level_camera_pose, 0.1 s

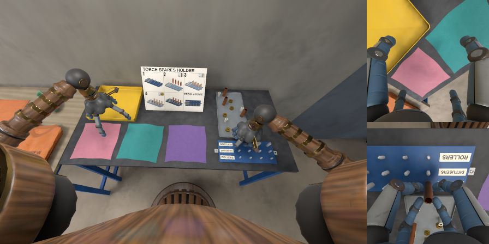R 344 776 336, 0 100 0, -68 0 73, 40, tips 0 -30 178, 30 0 179, 0 30 179, -30 0 179. L -424 679 440, 0 100 0, 100 0 -3, 195, tips 0 110 179, 110 0 179, 0 -110 179, -110 0 179. Base. Camera 848, 0 86 51, 100 0 0
R586694334500600500432500573040t500500500i500500500m500500500r500500500 L394670360500600500600500497195t500500500i500500500m500500500r500500500 B500500500

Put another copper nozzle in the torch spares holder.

R586689334500600500432500573039m500501500
